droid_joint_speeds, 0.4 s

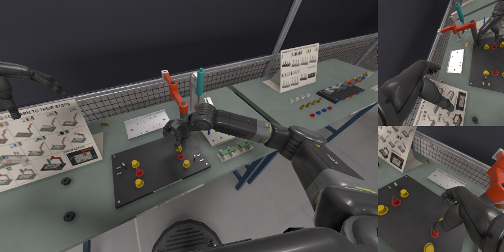R joints 60 33 -71 108 54 -58 50, 445 10 128, -15 32 -94, 88 47 2, 69, tips 15 6 125, 21 88 126, 4 91 125, -13 91 122, -27 85 109. L joints 83 70 -50 97 97 -86 -8, 451 362 371, 0 0 -100, -82 57 0, 96, tips 15 12 123, 21 -106 124, 4 -106 125, -13 -107 122, -28 -104 102. Torso joints 373. Base. Head -9 47. Camera 72 -11 614, 67 -11 -73, -15 -99 0

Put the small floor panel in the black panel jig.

[0.05, -0.39, -0.08, -0.41, -0.33, -0.02, 0.09, 0.63, 0.000, 0.031, 0.000, 0.000, -0.039, 0.000, 0.000, -0.038, 0.000, 0.000, -0.039, 0.000, 0.000, -0.037, 0.000, 0.01, 0.00, 0.00, 0.00, 0.00, -0.01, 0.00, 0.00, 0.000, 0.000, 0.000, 0.000, 0.000, 0.000, 0.000, 0.000, 0.000, 0.000, 0.000, 0.000, 0.000, 0.000, 0.000, -0.001, 0.000, 0.000, 0.000, 0.00, 0.00]
